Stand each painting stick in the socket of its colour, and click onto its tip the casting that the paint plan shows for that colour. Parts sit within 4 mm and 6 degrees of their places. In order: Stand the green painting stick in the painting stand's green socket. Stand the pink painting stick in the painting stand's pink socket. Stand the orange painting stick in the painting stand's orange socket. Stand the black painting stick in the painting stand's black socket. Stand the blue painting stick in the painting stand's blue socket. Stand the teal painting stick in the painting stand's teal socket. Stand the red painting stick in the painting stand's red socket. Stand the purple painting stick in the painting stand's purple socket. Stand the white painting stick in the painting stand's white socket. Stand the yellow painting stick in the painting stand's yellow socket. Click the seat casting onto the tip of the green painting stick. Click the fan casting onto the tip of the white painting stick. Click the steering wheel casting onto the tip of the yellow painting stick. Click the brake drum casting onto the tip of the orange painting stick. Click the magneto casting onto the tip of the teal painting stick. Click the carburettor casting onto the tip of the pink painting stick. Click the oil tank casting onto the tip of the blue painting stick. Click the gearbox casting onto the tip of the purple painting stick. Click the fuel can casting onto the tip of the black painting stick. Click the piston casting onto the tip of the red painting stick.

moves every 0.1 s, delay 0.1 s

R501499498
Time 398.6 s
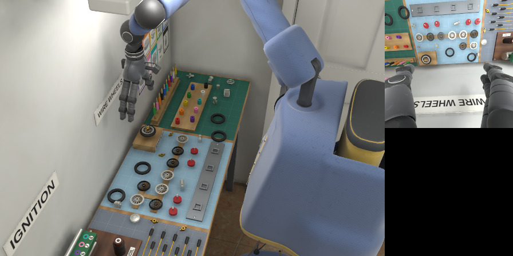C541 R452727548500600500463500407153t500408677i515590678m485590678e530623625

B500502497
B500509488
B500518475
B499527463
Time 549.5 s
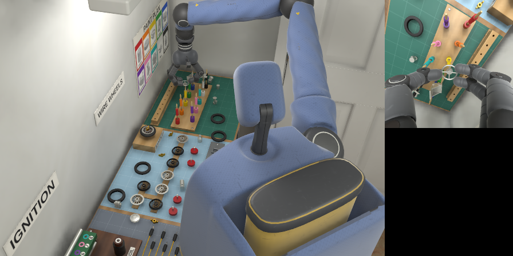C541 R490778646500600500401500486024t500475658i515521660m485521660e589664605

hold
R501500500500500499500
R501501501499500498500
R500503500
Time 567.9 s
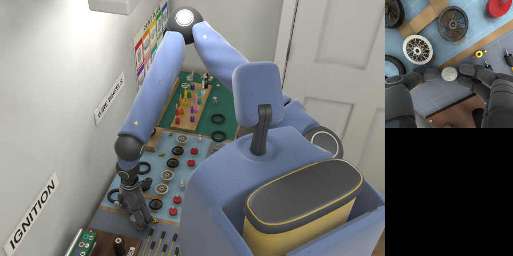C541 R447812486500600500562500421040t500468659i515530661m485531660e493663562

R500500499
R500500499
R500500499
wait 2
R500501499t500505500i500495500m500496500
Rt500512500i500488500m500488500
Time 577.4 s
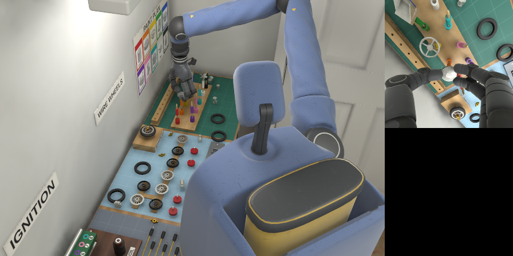C541 R486784631502600501562500421021t500476658i515518660m485520660e584658602

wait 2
Rt500507497i500494497m500493497
Rt500500499i500499500m500499500
Rt500498500i500502500m500501500
Rt500497500i500503500m500503500
Rt500497500i500504500m500505500
Rt500492501i500510499m500509499
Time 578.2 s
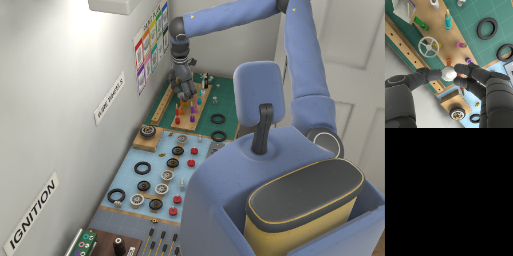C541 R486784630501600501562500421025t500474658i515521661m485522661e584658602

Rt500494500i500510499m500508499
Ri500507500m500506500
hold
Rt500501500m500501500
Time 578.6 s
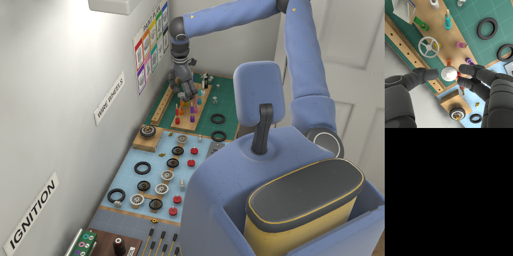C541 R486784630501600501562500421041t500467658i515530660m485530660e584658602

hold
hold
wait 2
R499489497
R497482493500502500500
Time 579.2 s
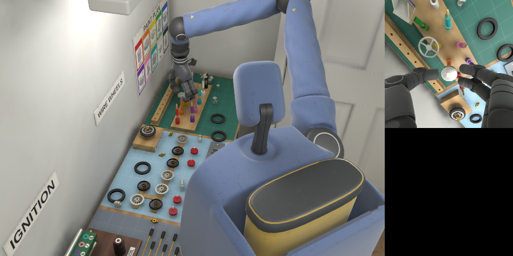C541 R486784630502600501562500421040t500468658i515530660m485531660e584657602

R493485483500508500500
R488494473500513500500
R485498468500516500500e493503501
R485499466500516501500e492503501
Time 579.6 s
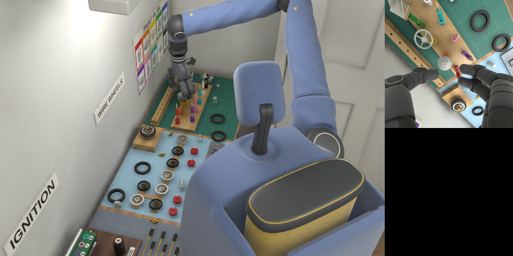C541 R482779620501600501547500412040t500468658i515530660m485531660e583656601

R486499466500516501500
R487499468499515501500
R489499474499512500500
R492499481499509500500
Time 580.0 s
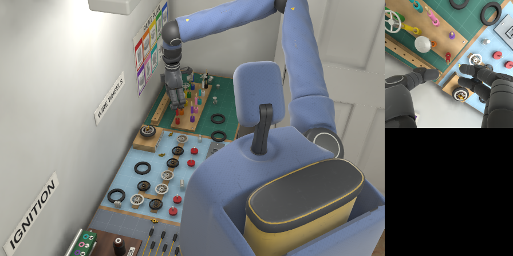C541 R477779609500600501529501404040t500468658i515530660m485531660e580657602

R495499489
hold
R500498499500500500500
hold
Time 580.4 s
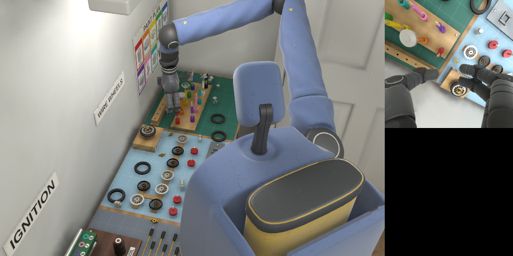C541 R476779605500600500523500403040t500468658i515530660m485531660e579658602

Rt500499501m500500501
Rt500493508i500507507m500507507
Rt500477517i500526517m500525517
Rt500455519i500546518m500546518
Rt500455511i500550510m500549510
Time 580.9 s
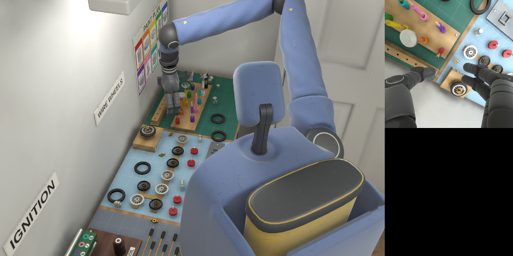C541 R476779605500600500523500403090t500444676i515557677m485556677e579657602

Rt500464501i500533501
Ri500515498m500515498
hold
hold
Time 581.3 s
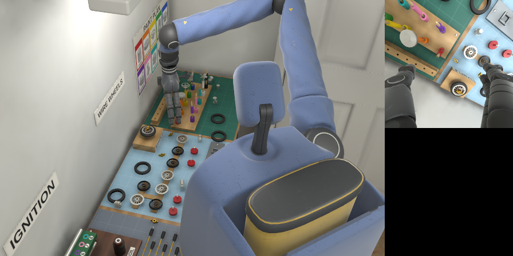C541 R476779605500600500523500403153t500409677i515590678m485590678e579657602

R495500487501502500500t500503500i500496500m500496500
R489502474501503500500t500511500i500488500m500488500
R483503463502504500500t500511500e480500498
R480503456502505500500t500510499i500490499m500490499e476499497
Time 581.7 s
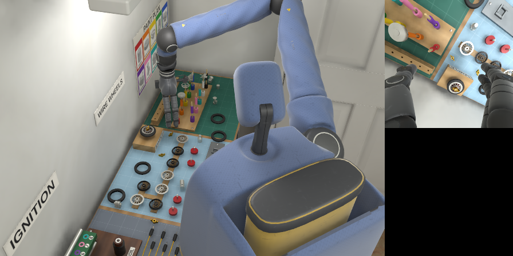C541 R472780596500600502519502402139t500418677i515580679m485579679e574657601

R480503452502506500500t500507499i500490499m500490499e472500496
R480504451502506500500t500506500i500489500m500489500e469502496
R480505451501506500500t500506500i500488500m500488500e467502495
R479505452501506500500t500507500i500488500m500488500e465502493
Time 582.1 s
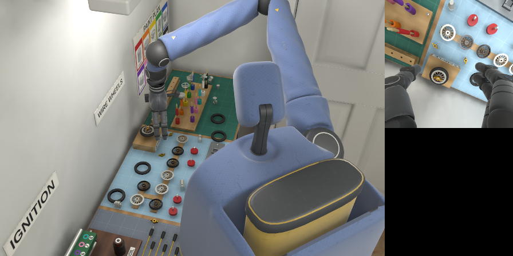C541 R462783573501600505509505401115t500428677i515565678m485565678e560656598

R479504452502506500500t500508500i500488500m500488500e463502491
R479504451502505500500t500508500i500488500m500488500e462503490
R479504451501505500500t500508500i500488500m500488500e461503488
R479504452501506500500t500509500i500488500m500488500e460503486
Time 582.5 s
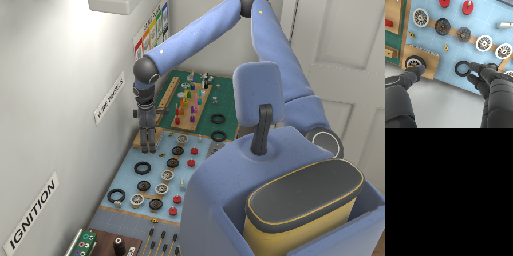C541 R453785552501600508500508400090t500437677i515550678m485550678e542656593

R479504452502506500500t500509500i500488500m500488500e459503484
R479504452502506500500t500510500i500488500m500488500e457504481
R479505451502505500500t500509500i500488500m500488500e457504479
R480505452502505501500t500511500i500488500m500488500e458505477
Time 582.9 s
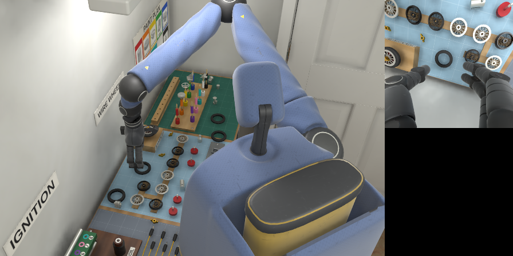C541 R444787532502599512492512401065t500449677i515536678m485536678e523657583

R480504452502506501500t500511500i500488500m500488500e459506476
R479504452501506500500t500512500i500494500m500495500e459506473
R478505451501506500500t500512500i500495500m500495500
R479506452502505500500t500513500i500496500m500496500
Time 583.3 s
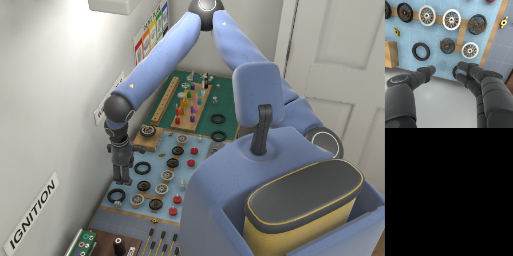C541 R437789514503599514484514402044t500462677i515528678m485528678e504659570

R482510458502505500500t500513500
R486515466501504500500t500509497i500492498m500492498
R492521480500502501500t500503500i500499500m500499500
R498522493t500501500e489514497
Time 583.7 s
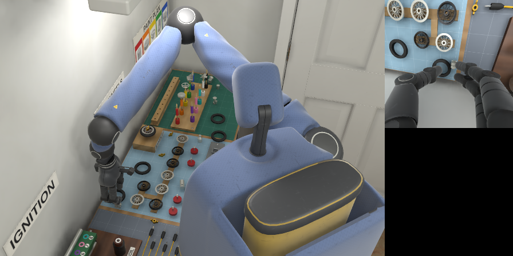C541 R430798499504599516478516404026t500474676i515522678m485522677e491664560

R501514500
R502504500
R502499500500500500500
hold
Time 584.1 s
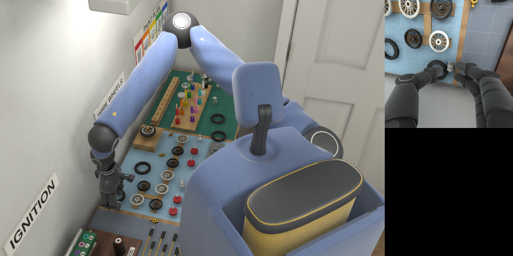C541 R431800500504599515478516404027t500474676i515524678m485524678e490666560

R500500500
R501505501500499500500t500504499i500497499m500497499
R502510501500498500500t500502500i500499500m500499500
R501513501t500504499i500496499m500496499
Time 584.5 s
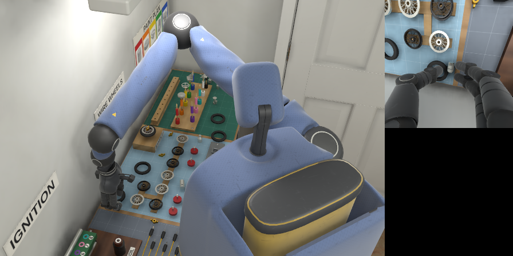C541 R431803500504599515480516403024t500476676i515522678m485522678e489668561

R500513499t500499500i500501500m500501500
R500508499t500499500i500501500m500501500
Rt500499501
hold
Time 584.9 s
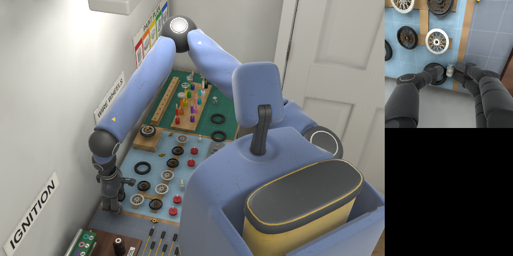C541 R431806500504599515480516403024t500476677i515523678m485523678e488670561

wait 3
R501499500
hold
R501499500
hold
hold
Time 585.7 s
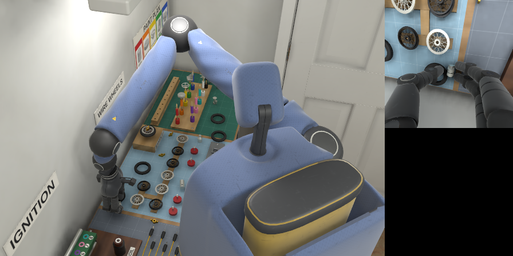C541 R431806501504599515480516403024t500476677i515523678m485523678e488670561

Rt500505500i500497501m500497501
Ri500490501m500490501
Rt500505500i500490500m500494500
Rt500506500i500494500m500494500
Rt500503499i500498499m500498499
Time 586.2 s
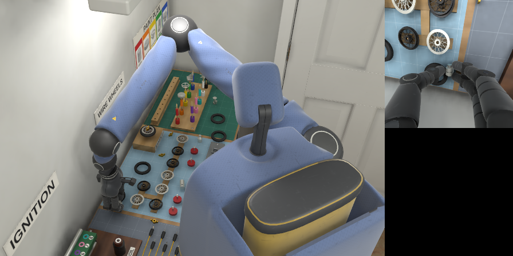C541 R431806501504599515480516403013t500481677i515515679m485517679e488670561

Rt500508497i500494498m500493498
Rt500515493i500488495m500487495
Rt500521490i500483492m500482492
R501498499t500519491i500484493
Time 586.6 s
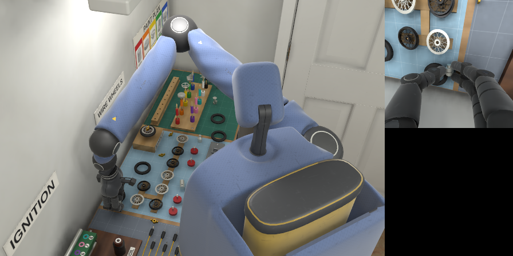C541 R431806500504599515480516403008t500484675i515513678m485515678e488670561

R501486499t500519492i500483493m500482493
R501474502t500520491i500482492m500482492
R506470511500501500500t500515494i500486494m500485494
R512473521500502500500t500513495i500487495m500486495
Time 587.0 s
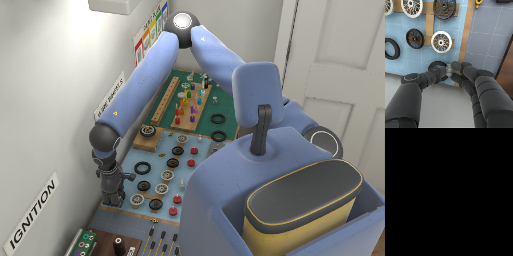C541 R433796504503599515479516404008t500484676i515513678m485514678e492665563

R518479534499504501500t500515494i500485494m500485494e535486526
R523486542499505501500t500517492i500484493m500483493e542486530
R525489547499505500500t500519491i500483492m500482492e544476522
R525489546499504500500t500518492i500484493m500483492e545476520
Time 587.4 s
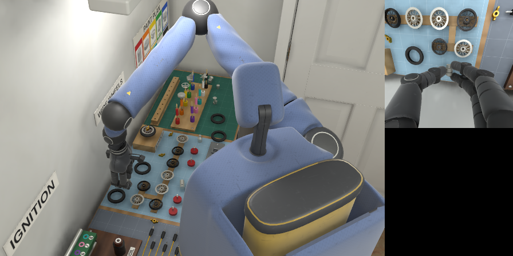C541 R441791520503599514473514405007t500484675i515513678m485514678e509657573

R524488545499505500500e545486524
R525489545499505500500e546495527
R524489546499505500500e546497526
R524489546499505500500e546497523
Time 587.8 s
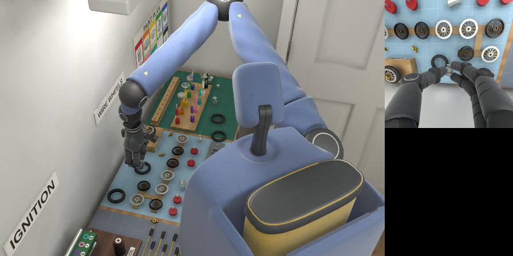C541 R453786543503599511465511407007t500484675i515513678m485514678e530652584

R524489546499504500500e545497520
R524489545500504500500e545498518
R524489545500505500500e544499516
R523489545499505500500e544500514
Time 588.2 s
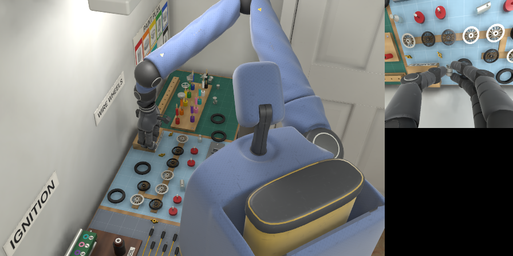C541 R462782561503600509460510409007t500484675i515513678m485514678e550651592

R523489546499505500500e543500513
R524489546500505500500e541501511
R524489546500505500500t500517493e540501509
R524489545500505500500e539502507
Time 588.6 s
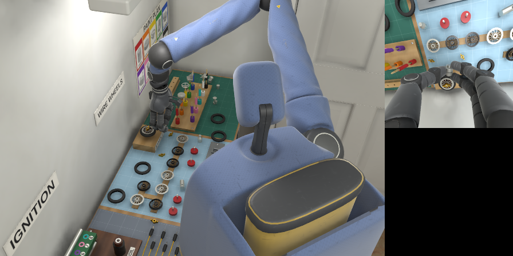C541 R474778584503600507452507412007t500484676i515513678m485514678e568651597

R523488545500505500500e536502506
R523488545499504501500e535503505
R523489545499504500500e532502504
R524490545500505500500e528503503
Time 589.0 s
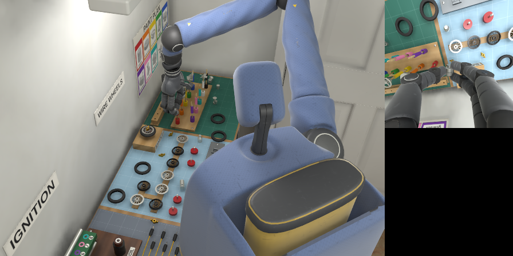C541 R484773604502600504447505416007t500484676i515513678m485514678e584652599

R524489546500505500500e526503502
R524488546500505500500e525503501
R524488545500505500500e522504501
R523488545500505500500t500516493e519504501
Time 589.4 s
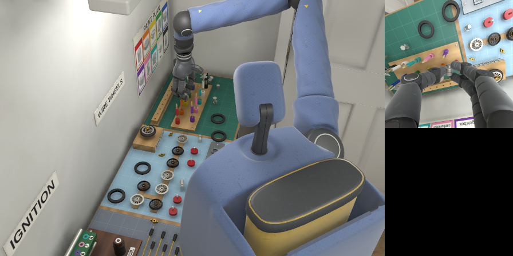C541 R493769622502600503441503419007t500484676i515513678m485514678e595653600

R524489545500505500500e516503501
R523489545500504500500e513504501
R523492544500504500500e510506502
R521497541499505500500e507508503
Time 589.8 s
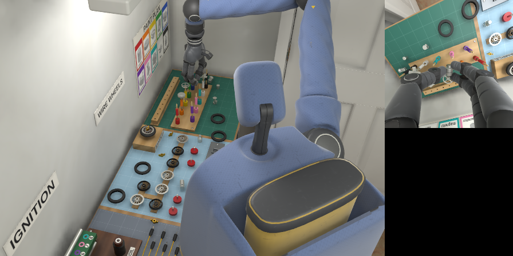C541 R504766642501600501436501423008t500484676i515513678m485514678e601654600

R515508528e502511506
R507517513501501500500e500513507
R502517503e500511506
R500511499e499508504
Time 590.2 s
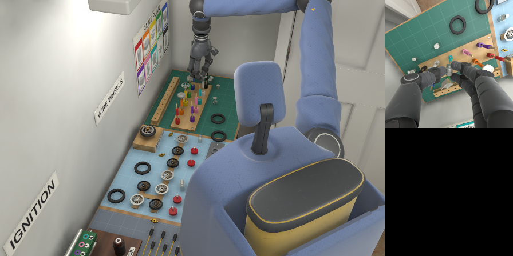C541 R508772651501600500434501425008t500484676i515513678m485514678e602658602

R499506498
R500504498t500511496i500488495m500487494
R500502498t500510496
hold
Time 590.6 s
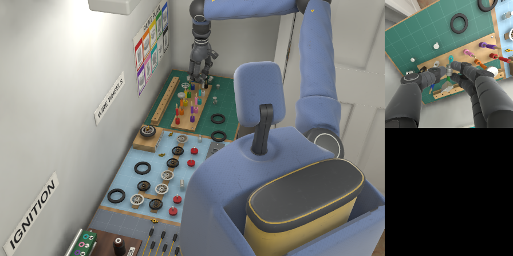C541 R508774651501600501434501425008t500483676i515513678m485514678e602659602

Rt500511496i500489495m500488495
hold
hold
hold
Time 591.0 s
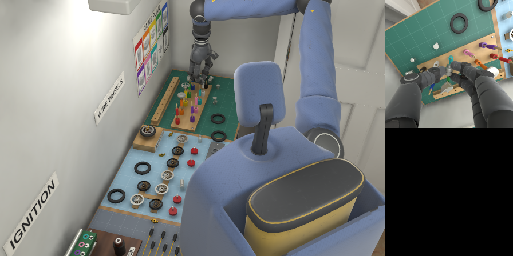C541 R508774651501600501434501425008t500483676i515513678m485514678e602659602

R499498498
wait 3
R498498496503500498500
R497499494505500496500
R497499495504500496500
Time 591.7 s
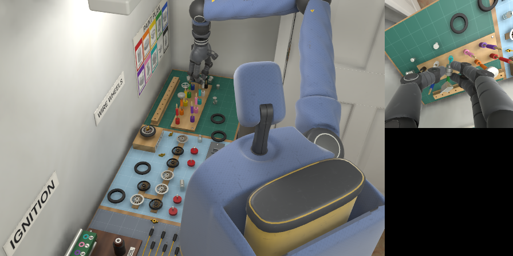C541 R507775650503600505434506425008t500483676i515513678m485514678e600658602

R498500498t500513495i500488495m500487494
R500501499t500514494i500487494m500486493
R501503499t500516494i500485494m500484493
R500503498t500517493i500485493
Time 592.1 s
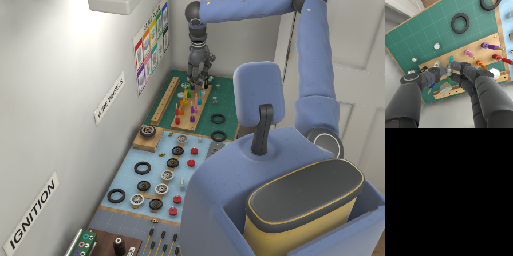C541 R507776650505600506434508425008t500483676i515512678m485513678e599658602

R499503498t500518493i500484493m500483493
R499501498
hold
Rt500516493i500485493m500484492
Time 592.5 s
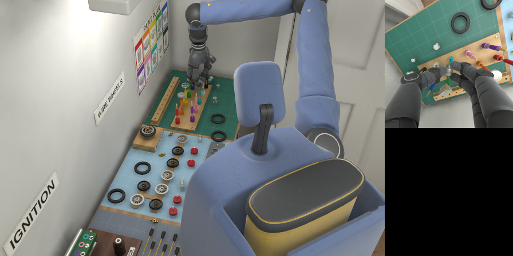C541 R507777650505600506434508425008t500483676i515512678m485514678e599659603

hold
R499499499t500515494i500486494m500485493
hold
R499500499
